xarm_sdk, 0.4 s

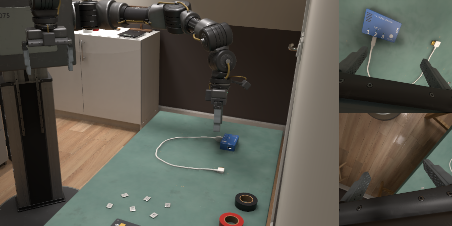R 456 29 1098, 0 0 -100, 0 100 0, 110. L 644 521 910, 18 -9 -98, 79 -59 20, 110. Camera 1602 -129 1426, -83 41 -39, 43 90 3
right.set_servo_cartesian([456.5, 28.7, 1097.6, -179.9, 0.0, -180.0])
right.set_gripper_position(850)
left.set_servo_cartesian([644.4, 521.1, 910.3, 168.7, -2.0, 53.6])
left.set_gripper_position(850)

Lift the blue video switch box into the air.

right.set_servo_cartesian([456.2, 28.8, 1097.7, -179.9, 0.0, -180.0])
left.set_servo_cartesian([646.4, 551.6, 933.9, 176.7, -7.5, 47.1])
